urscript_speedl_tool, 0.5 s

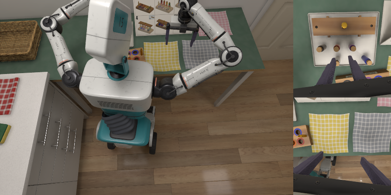R 172 785 686, 0 100 0, 99 0 -12, 128. L -281 889 898, 1 100 -1, 98 -1 18, 42. Base. Camera 1002, -2 92 40, 100 2 0

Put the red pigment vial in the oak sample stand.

speedl(in_tool([0.000, 0.000, 0.000, 0.00, 0.00, 0.00]), a=5) # right
rq_move(0) # right
speedl(in_tool([0.060, -0.029, 0.123, 0.00, 0.00, 0.00]), a=5) # left
rq_move(170) # left
set_base([0.000, 0.000, 0.000])
